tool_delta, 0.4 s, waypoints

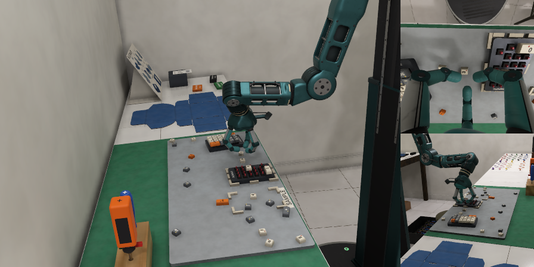R 95 608 1232, 0 100 -1, -41 -1 -91, 25, tips 0 -21 136, 18 10 137, -18 10 136. Base. Camera 663, -4 39 92, 100 9 0

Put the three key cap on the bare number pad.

R493495507500500505501i500500500m500500500
